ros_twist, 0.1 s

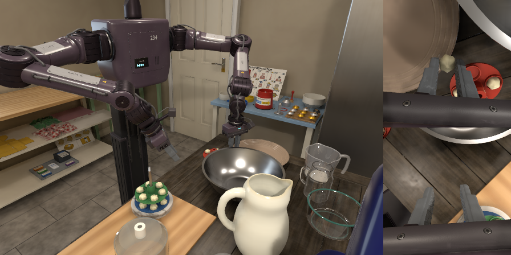R 438 -121 153, 26 46 -85, 87 -50 0, 35. L 460 209 59, 0 0 -100, -26 -97 0, 22. Base. Camera 1023 -602 618, -65 63 -43, 70 72 0

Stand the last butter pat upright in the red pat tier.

right_twist: {linear: {x: 0.000, y: 0.000, z: 0.000}, angular: {x: 0.00, y: 0.00, z: 0.00}}
right_gripper: {position: 0.035}
left_twist: {linear: {x: -0.133, y: -0.100, z: -0.002}, angular: {x: 0.01, y: -0.01, z: -0.22}}
left_gripper: {position: 0.020}
cmd_vel: {linear: {x: 0.000, y: 0.000}, angular: {z: 0.00}}
